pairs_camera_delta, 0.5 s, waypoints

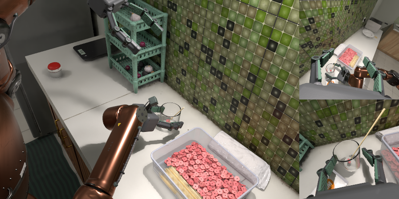R 77 68 1004, 66 4 75, 63 51 -58, 96. L -6 -167 713, 70 71 6, -51 56 -65, 110. Camera 762, 0 -76 -65

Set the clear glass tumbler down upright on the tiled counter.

R: position x=-18 y=+4 z=-16 rotation rx=-0.2 ry=+0.0 rz=+0.1 | L: position x=+0 y=+0 z=+0 rotation rx=+0.0 ry=+0.0 rz=-0.2 grip=-1
